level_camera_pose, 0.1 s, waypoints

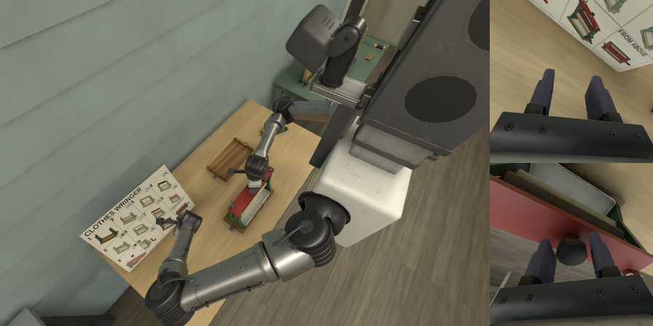R 77 961 485, 0 100 1, -4 -1 100, 47. L -239 1042 313, -39 91 16, 22 -8 97, 44. Base. Camera 1203, 4 85 53, 100 -4 0
R519740371500600501496499600047 L440760328461591516522492597044 B500500500

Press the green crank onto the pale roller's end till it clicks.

R519739371500600500496500600047
